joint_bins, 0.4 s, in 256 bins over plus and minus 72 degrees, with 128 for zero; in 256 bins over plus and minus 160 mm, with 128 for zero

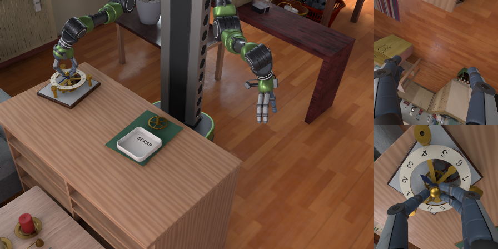R joints 3 3 95 -26 -68 -137, 536 -287 901, -1 1 -100, -74 68 1, 18, tips 0 -20 145, 12 15 146, -12 15 146. L joints 41 35 73 -29 -110 -44, 532 686 1057, 33 34 -88, -94 6 -33, 126, tips 0 75 145, 12 -74 147, -12 -74 147. Torso joints 746. Base. Camera 1766 919 2073, -68 -31 -67, -45 89 4

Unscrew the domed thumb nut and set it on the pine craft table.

125 143 109 112 78 201 36 128 131 128 128 126 128 128 126 128 128 128 128 128 128 128 255 128 128 128 128 128 128 128 128 128 128 128 128 128
